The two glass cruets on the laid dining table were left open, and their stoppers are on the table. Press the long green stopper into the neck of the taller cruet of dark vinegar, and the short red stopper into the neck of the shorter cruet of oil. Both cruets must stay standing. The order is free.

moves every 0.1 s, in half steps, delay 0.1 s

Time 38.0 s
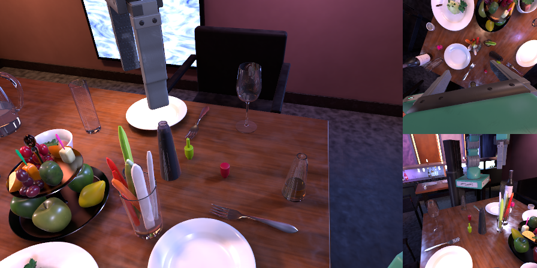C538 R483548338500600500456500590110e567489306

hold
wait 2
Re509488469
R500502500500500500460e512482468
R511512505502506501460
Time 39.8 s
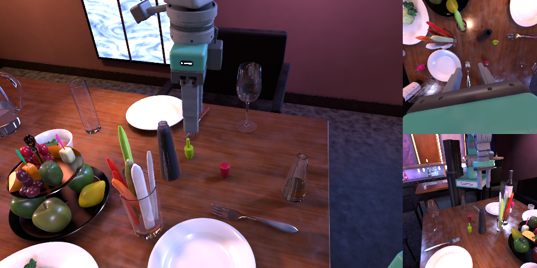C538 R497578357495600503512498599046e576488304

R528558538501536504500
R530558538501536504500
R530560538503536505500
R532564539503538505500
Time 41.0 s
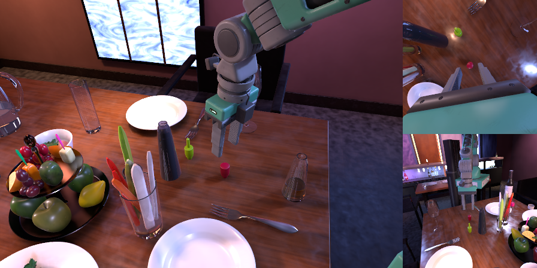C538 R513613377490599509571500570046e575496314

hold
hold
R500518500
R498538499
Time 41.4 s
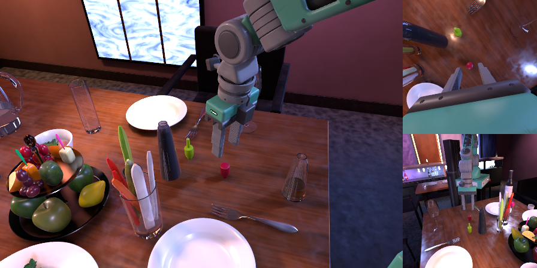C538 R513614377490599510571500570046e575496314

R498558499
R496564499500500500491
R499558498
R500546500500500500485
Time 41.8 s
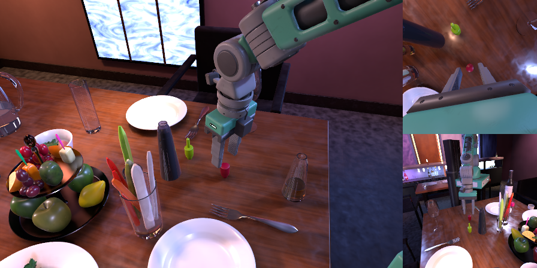C538 R513622377490599510571500570046e572500317

R500528500
R500516500
hold
hold
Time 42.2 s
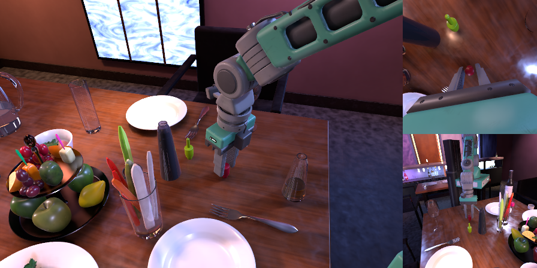C538 R513630377491599510571500570031e570503319

hold
R500500500500500500490
hold
hold
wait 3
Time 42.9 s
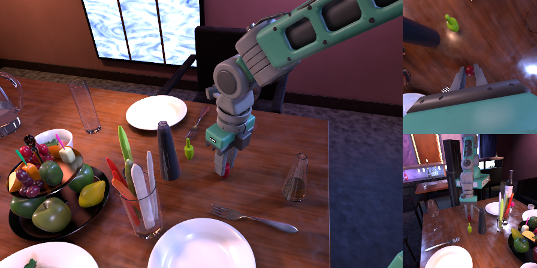C538 R513631377491599510571500570023e570504319

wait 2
R504482499
R509458497
R524430491500502500500
R541416483500504500500
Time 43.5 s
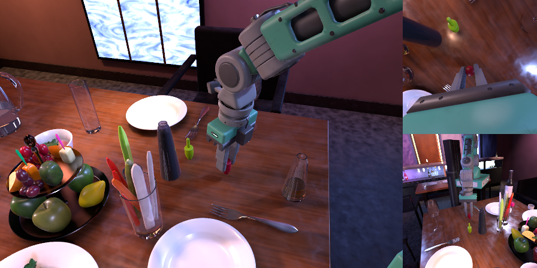C538 R514625377490599510572500570023e571501318

R555412477500506500500
R568414471498508499500
R577420467498510499500
R581426466499510498500
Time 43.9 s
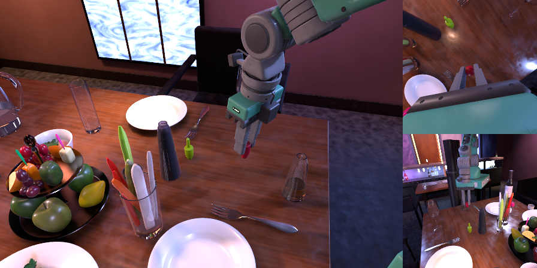C538 R526608372490599511575500566023e583491308

R586432466499512498500
R586440464499512498500
R581452466499512498500
R570464471499512498500
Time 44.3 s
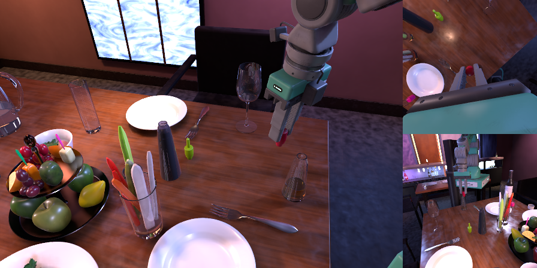C538 R543594365491599512580500560023e597484293

R550482480499510498500
R531496487498506499500
R517502493
hold
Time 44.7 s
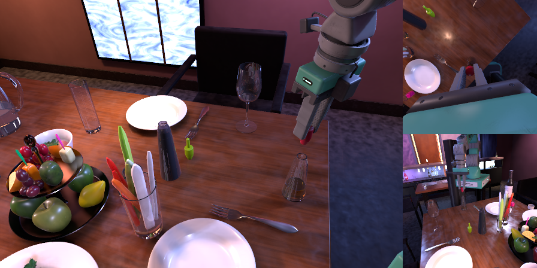C538 R552591361491599512583500556023e604483284

hold
hold
R500520500501502498490
R500540500501502498490
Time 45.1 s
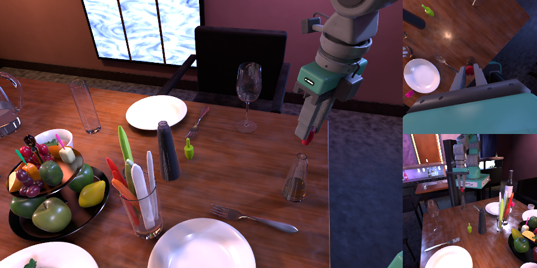C538 R552591361492599511583500556023e604483283

R499540502500500500490
R499526502
R500516500
R500510500
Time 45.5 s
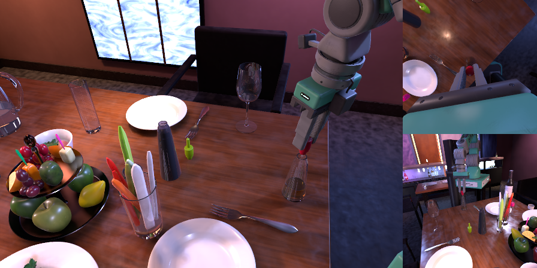C538 R552598361492599511583500555022e602484286

R500506500
R500506500
R500506500
R500506500
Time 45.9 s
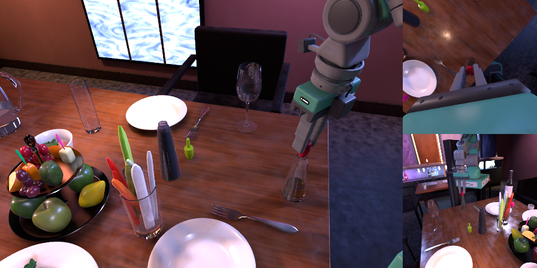C538 R552600361492599512583500555022e601484287

R500508500
R500508500
R500506500
hold
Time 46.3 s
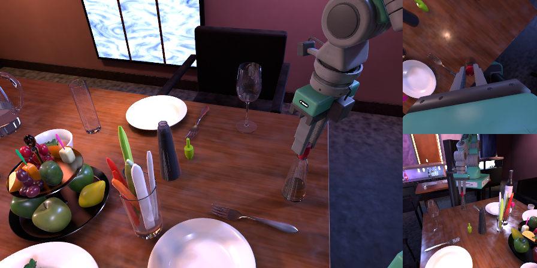C538 R552601361492599512583500555022e601484288

hold
hold
R500506500
R500510500
R500514500
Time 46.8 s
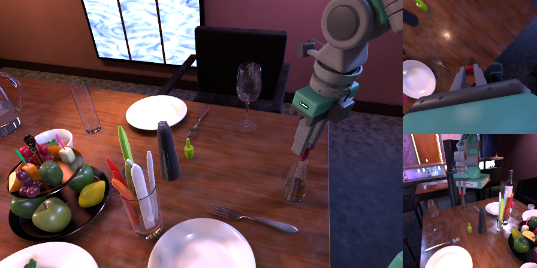C538 R552602361492599512583500555022e601484288

R502518499
R503522497
R503524497
R503522497
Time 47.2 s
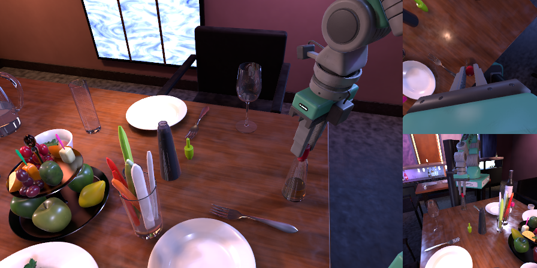C538 R552603361491599512583500556022e600484288

hold
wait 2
R503512497
R503508497
R502504499
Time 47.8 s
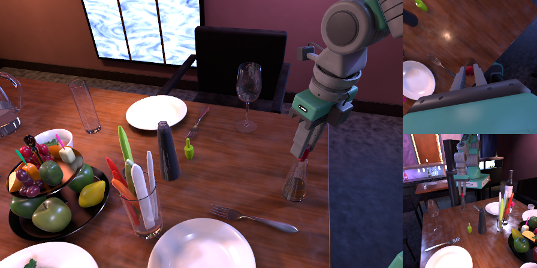C538 R552604361492599512583500555022e600484289

R502500499
R500496500
R500492500
hold
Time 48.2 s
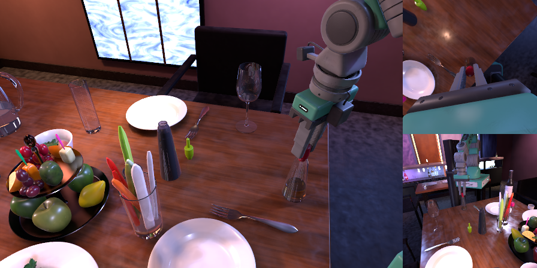C538 R552604361492599512583500555022e600484289

hold
hold
R500502500
R500504500500500500524
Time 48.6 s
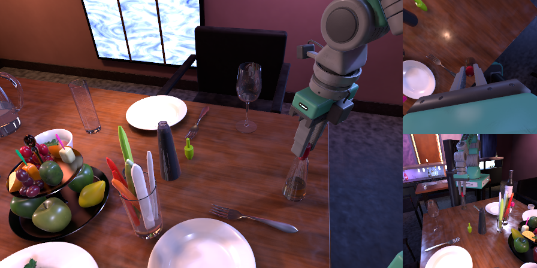C538 R552603361492599512583500555022e600484288

R500504500
R500502500
hold
hold
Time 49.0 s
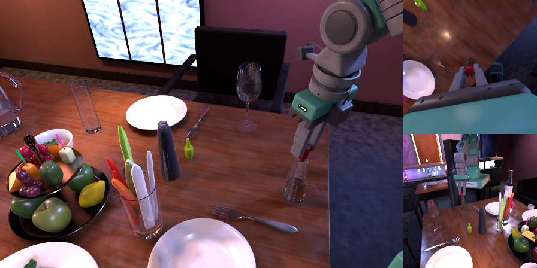C538 R552603361492599512583500555025e600484289

hold
hold
hold
hold
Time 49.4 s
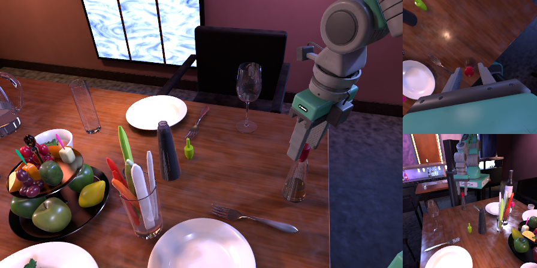C538 R552603361492599512583500555046e600484289

hold
R498480501500496500500
R493460504501488498500
R478444512501480498500
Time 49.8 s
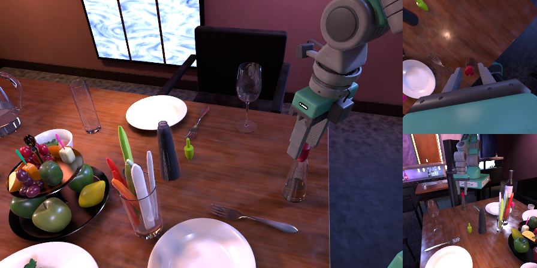C538 R552601361492599512582500557046e600484288

R462444522501472498500
R444456531501466498500
R434474536501462498500
R430492537501460498500
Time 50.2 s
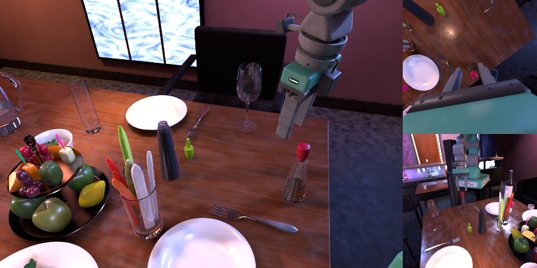C538 R543591366491599511569498573046e599483290

R432502538500462500500
R433510536502462501500
R432514538501460502500
R433520536501460502500
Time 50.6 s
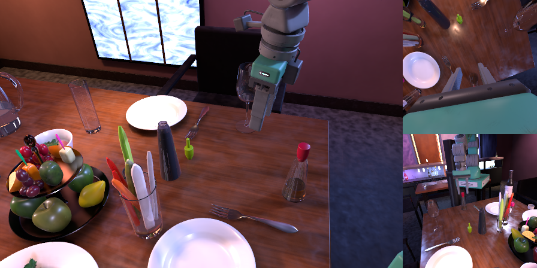C538 R529592374490599508546498589046e590484301

R435522534501460504500
R433526534501460504500
R434526536500462506500
R433530536498462506500
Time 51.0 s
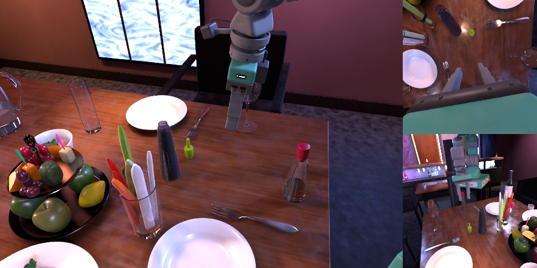C538 R516596381486599504520499598046e581489312

R433534536498462508500
R428538537500462508500
R428542538499462510500
R428544537499464510500
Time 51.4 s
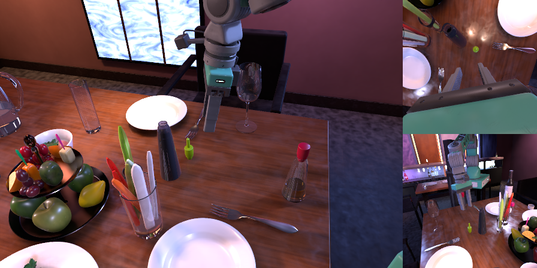C538 R502603388482598498493500600046e572498324

R437546535499470510500
R453538525500480508500
R470528516500488506500
R487514509
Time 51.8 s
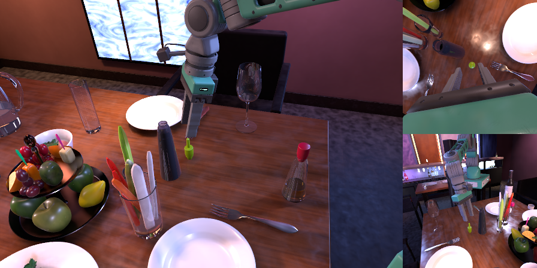C538 R491612394478597493474501597046e564511335

R497506503
hold
hold
R500518500
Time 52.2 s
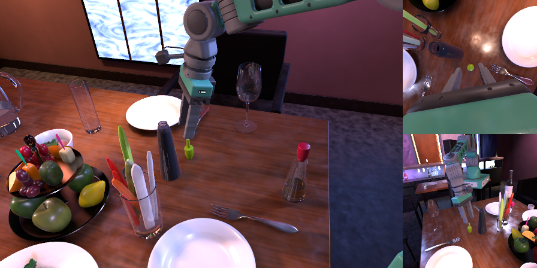C538 R490613395477597493473500596046e563514337

R501540498
R501560498
R500564500502500501491
R500556500
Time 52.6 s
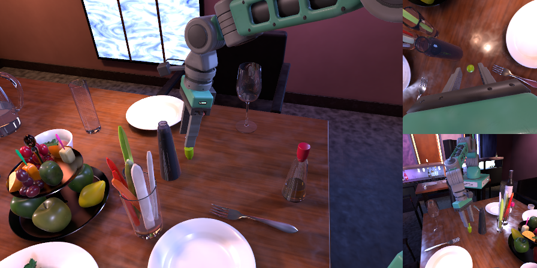C538 R490622395477597493473501596046e562517338

R500544500500500500485
R500528500
R500518500
hold
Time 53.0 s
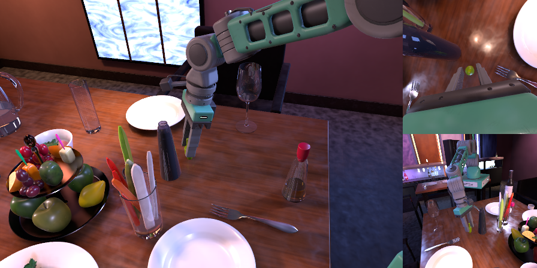C538 R490630395477597493473500596032e561521339

hold
hold
R501500498500500500490
hold
R500500500
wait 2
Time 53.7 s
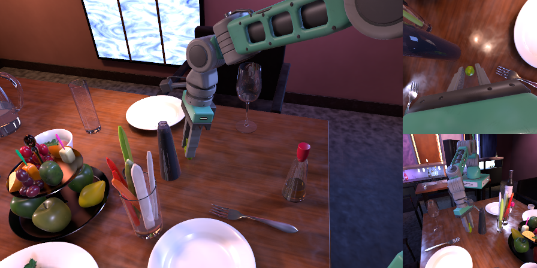C538 R490630395477597493473500596031e561522339

hold
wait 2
R506482495502500499500
R512462489503502497500
R523438474506506495500
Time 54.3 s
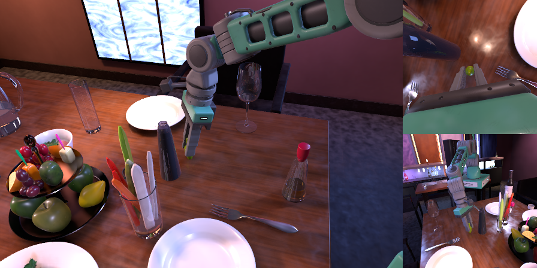C538 R490629395477597494473500596023e561521339

R534424456508510494500
R540416443509510492500
R540416439507510492500
R529414440504508495500
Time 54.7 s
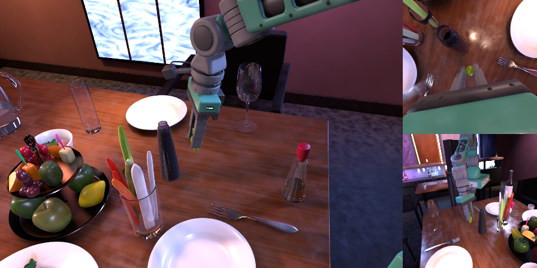C538 R496615387480598500479496598023e566506328

R516410442501508498500
R493410454
R471418472498504501500
R444428493494502505500
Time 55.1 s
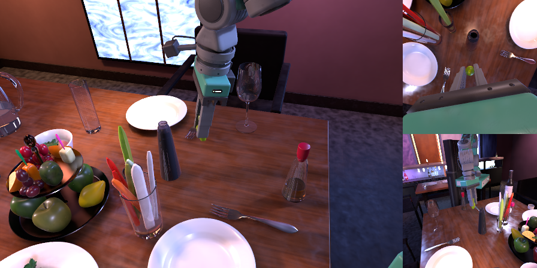C538 R499598376481598503484494598023e573493316

R426434511492502506500
R420452522490502505500
R427470526492502506500
R447488522494502505500
